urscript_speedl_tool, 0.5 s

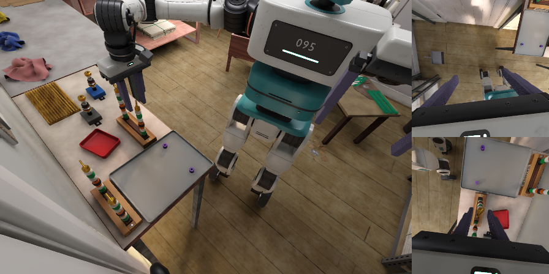R -189 467 485, 0 100 0, -65 0 -76, 41. L 308 274 241, 0 100 0, -87 0 49, 128. Base. Camera 667, 6 79 61, 100 -8 0

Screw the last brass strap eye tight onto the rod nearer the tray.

speedl(in_tool([0.000, 0.000, 0.000, 0.00, -0.01, -2.10]), a=5) # right
rq_move(173) # right
speedl(in_tool([0.000, 0.000, 0.000, 0.00, 0.00, 0.00]), a=5) # left
rq_move(0) # left
set_base([0.000, 0.000, 0.000])
